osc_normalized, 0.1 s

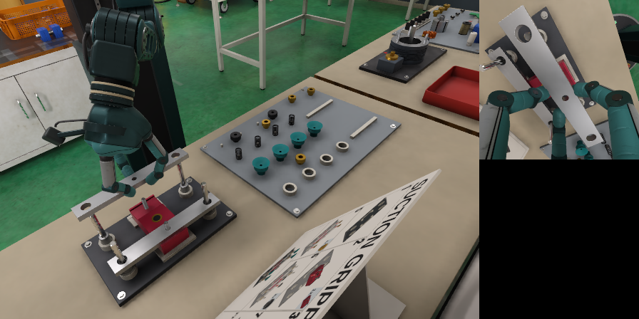R 391 -230 971, -2 0 -100, -52 86 1, 34, tips 0 -23 150, 26 15 152, -20 11 150. Base. Camera 817 -337 1350, -59 48 -66, 67 74 -6

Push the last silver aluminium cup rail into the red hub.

[0.003, 0.002, -0.028, -0.003, 0.007, -0.001, 0.74, 0.000, 0.000, 0.000, 0.000, 0.000, 0.000, 0.000, 0.000, 0.000, 0.000, 0.000, 0.000]
